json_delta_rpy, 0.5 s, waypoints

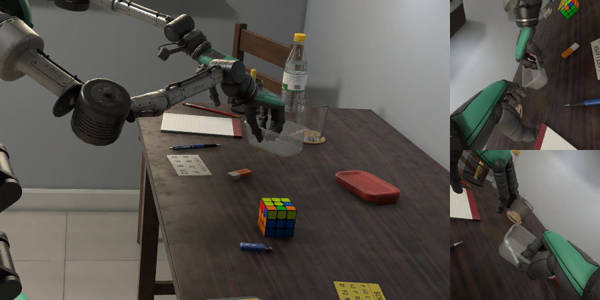R 700 -218 822, 23 4 -97, 91 35 23, 0, tips 15 36 125, 21 49 125, 4 50 125, -12 49 122, -27 49 109. L 683 -60 855, 37 -5 -93, -48 84 -24, 72, tips 15 -3 125, 21 -90 125, 4 -91 125, -12 -91 122, -27 -92 108. Camera -55 -1638 1343, 40 85 -33, 92 -39 9

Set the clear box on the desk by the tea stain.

{"right": {"position": {"x": -0.9, "y": 52.5, "z": -12.9}, "rotation": {"roll": -0.9, "pitch": 0.0, "yaw": 13.9}, "grip": 0.01, "thumb": {"thumb_x": 1.2, "thumb_y": 17.5, "thumb_z": -6.1}, "index": {"index_x": -0.3, "index_y": -6.3, "index_z": -2.2}, "middle": {"middle_x": 0.3, "middle_y": -1.2, "middle_z": -1.3}, "ring": {"ring_x": -0.3, "ring_y": -0.8, "ring_z": -0.8}, "little": {"little_x": 0.6, "little_y": -0.1, "little_z": -1.4}}, "left": {"position": {"x": -0.1, "y": 0.0, "z": 0.1}, "thumb": {"thumb_x": 0.1, "thumb_y": 0.3, "thumb_z": 0.0}, "middle": {"middle_x": 0.0, "middle_y": -0.2, "middle_z": 0.0}, "ring": {"ring_x": 0.0, "ring_y": -0.5, "ring_z": 0.0}, "little": {"little_x": 0.1, "little_y": -0.2, "little_z": 0.3}}}
